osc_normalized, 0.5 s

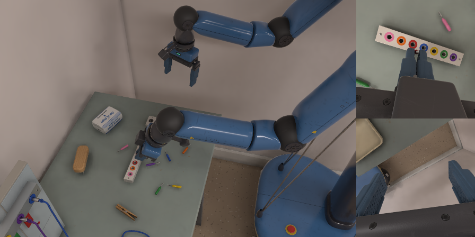R 605 8 133, 8 4 -100, 94 -33 6, 94. L 651 315 64, 47 -5 -88, 13 -98 12, 6. Camera 357 895 955, 19 -63 -75, -97 -26 -2

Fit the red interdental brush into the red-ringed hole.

[0.000, 0.000, 0.000, 0.000, 0.000, 0.000, -1.00, 0.044, 0.017, -0.067, 0.183, -0.119, -0.191, 0.86]
